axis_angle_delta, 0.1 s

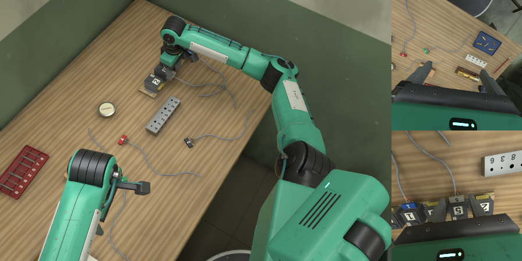R 527 -669 69, -1 0 -100, 25 97 0, 52. L 499 -48 315, 0 0 -100, 0 100 0, 110. Base. Camera 276 192 1184, 8 -50 -86, -96 -26 6

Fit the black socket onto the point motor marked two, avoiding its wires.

right position: -1.4 2.5 1.8; rotation: 0.01 0.01 1.00 6.0
left position: 0.0 0.0 0.0; rotation: -0.66 -0.75 0.02 0.1
base: 0.0 0.0 0.0
